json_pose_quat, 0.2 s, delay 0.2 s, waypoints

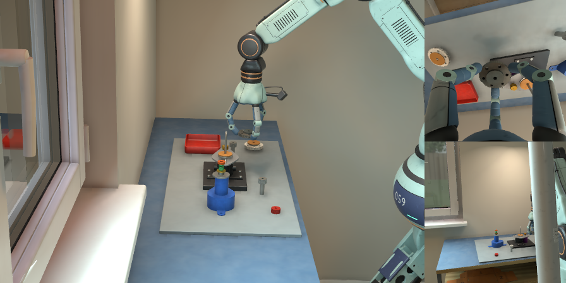R 411 -278 125, 0 0 -100, 87 50 0, 53, tips 0 -35 146, 30 17 146, -29 17 146. Base. Camera 1174 1484 781, -33 -88 -34, -94 34 3
{"arm": {"position": [0.411, -0.278, 0.125], "rotation": [0.002, 0.500, 0.866, 0.001], "gripper": 0.053, "thumb": [0.000, -0.035, 0.146], "index": [0.030, 0.017, 0.146], "middle": [-0.029, 0.017, 0.146]}, "base": [0.000, 0.000, 0.000]}

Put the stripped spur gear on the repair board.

{"arm": {"position": [0.369, -0.301, 0.089], "rotation": [0.000, 0.503, 0.864, -0.004], "gripper": 0.039, "thumb": [0.000, -0.027, 0.144], "index": [0.020, 0.011, 0.143], "middle": [-0.020, 0.011, 0.143]}}
